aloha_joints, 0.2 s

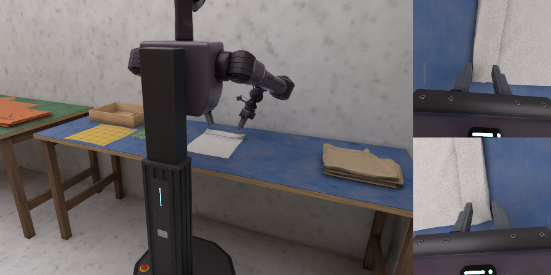R joints 65 27 -70 63 -78 -2 36, 554 -91 65, -7 38 -92, 99 -9 -11, 33. L joints 66 25 -70 60 -80 -1 30, 554 95 65, -10 -38 -92, -99 0 10, 34. Torso joints 759. Base. Camera -960 -540 576, 86 38 -35, 40 -92 0
[1.145, 0.440, -1.220, 1.044, -1.396, -0.022, 0.521, 0.31, 1.133, 0.464, -1.224, 1.104, -1.361, -0.038, 0.634, 0.30, 0.759, 0.000, 0.000, 0.000]

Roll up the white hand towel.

[1.160, 0.443, -1.260, 1.084, -1.381, -0.027, 0.557, 0.44, 1.155, 0.459, -1.269, 1.127, -1.351, -0.036, 0.657, 0.44, 0.758, 0.000, 0.000, 0.000]
